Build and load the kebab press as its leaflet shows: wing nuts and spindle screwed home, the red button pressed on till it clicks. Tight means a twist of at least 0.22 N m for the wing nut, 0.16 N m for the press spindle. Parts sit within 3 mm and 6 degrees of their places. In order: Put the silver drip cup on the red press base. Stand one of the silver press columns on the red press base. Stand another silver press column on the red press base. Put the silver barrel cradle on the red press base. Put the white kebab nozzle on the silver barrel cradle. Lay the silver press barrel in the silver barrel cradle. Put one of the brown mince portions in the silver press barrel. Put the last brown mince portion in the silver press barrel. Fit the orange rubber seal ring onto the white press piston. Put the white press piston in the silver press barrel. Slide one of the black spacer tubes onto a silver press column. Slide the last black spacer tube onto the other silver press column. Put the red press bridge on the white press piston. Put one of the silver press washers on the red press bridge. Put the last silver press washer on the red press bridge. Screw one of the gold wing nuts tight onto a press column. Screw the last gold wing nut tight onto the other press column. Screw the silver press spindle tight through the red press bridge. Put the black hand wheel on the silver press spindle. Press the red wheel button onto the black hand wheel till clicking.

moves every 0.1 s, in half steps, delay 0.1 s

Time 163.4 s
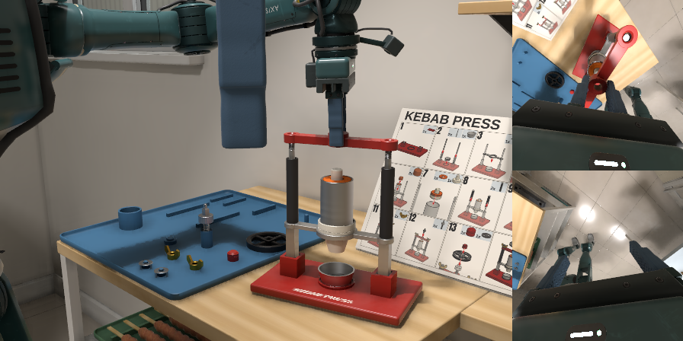C514 R497512334500600500503500400110e435457291 L530543471503600501476501403031e472498518

hold
L499506499
L499516499
L500524500
L500524500
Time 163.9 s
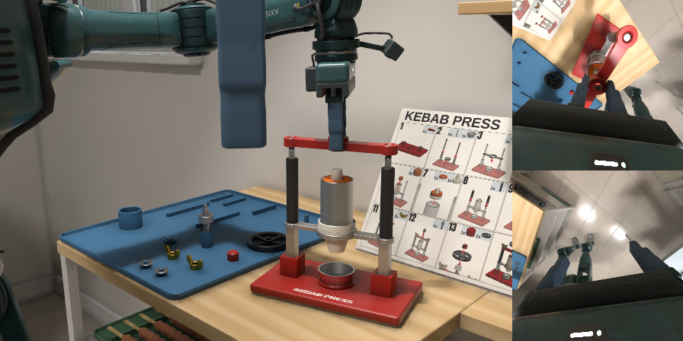C514 R497512334500600500503500400110e435457291 L530546471503600501476501403031e472499518

L500518500
L500510500
L500502500
hold
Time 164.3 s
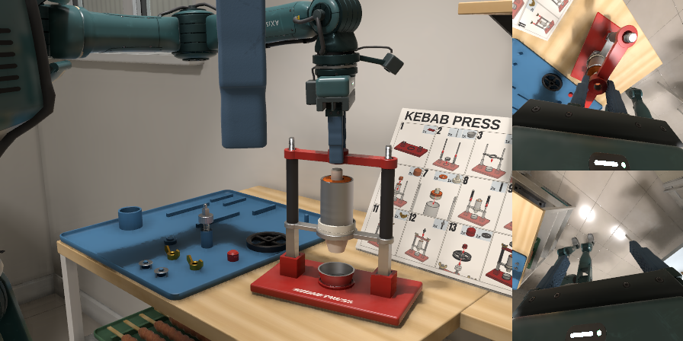C514 R497512334500600500503500400110e435457291 L530550471503600501476501403031e472500518

hold
L500500500499500499514
L500500500499500499511
hold
hold
